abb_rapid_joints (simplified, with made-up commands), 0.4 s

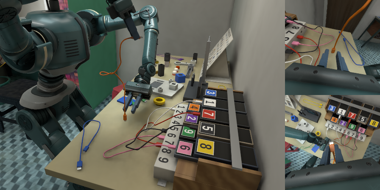R joints 133 42 -95 110 114 -81 34, 417 -105 369, 34 24 -91, 58 -82 0, 15. L joints 104 14 -136 102 -124 -20 33, 392 -108 84, -7 -88 -47, -100 8 0, 25. Torso joints 348. Base. Camera 661 -769 503, -28 85 -45, 95 31 1
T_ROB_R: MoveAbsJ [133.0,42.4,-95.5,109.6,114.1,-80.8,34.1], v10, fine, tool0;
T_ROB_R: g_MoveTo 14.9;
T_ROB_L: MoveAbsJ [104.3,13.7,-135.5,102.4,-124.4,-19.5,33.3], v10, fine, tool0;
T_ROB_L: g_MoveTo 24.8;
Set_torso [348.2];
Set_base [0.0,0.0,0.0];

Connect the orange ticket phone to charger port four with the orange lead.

T_ROB_R: g_MoveTo 0.3;
T_ROB_L: MoveAbsJ [99.7,16.9,-129.9,104.5,-121.5,-11.8,28.1], v60, fine, tool0;
T_ROB_L: g_MoveTo 19.8;
Set_base [0.2,0.0,0.0];
